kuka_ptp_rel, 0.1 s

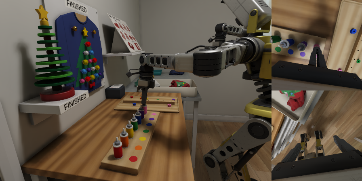R joints 116 48 -87 126 -63 97 -99, 306 -151 245, 0 0 -100, 0 -100 0, 110. L joints 104 104 -104 105 -98 85 -141, 308 541 91, 9 7 -99, 61 -80 0, 5. Torso joints 380. Base. Camera -279 989 356, 80 -54 -27, -58 -82 -5

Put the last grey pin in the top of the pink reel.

L: GRIP(18.8)
